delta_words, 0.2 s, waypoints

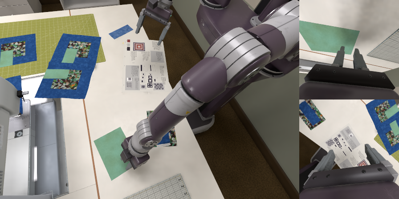R 37 433 548, -30 91 -28, -91 -18 37, 94. L -28 623 69, -29 93 -24, 53 -6 -84, 30. Camera 676, 8 87 48, 100 -9 0

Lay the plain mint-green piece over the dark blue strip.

R right 0 tipaway 0 L left 13 down 15 near 10 tipaway 2 tipleft 2
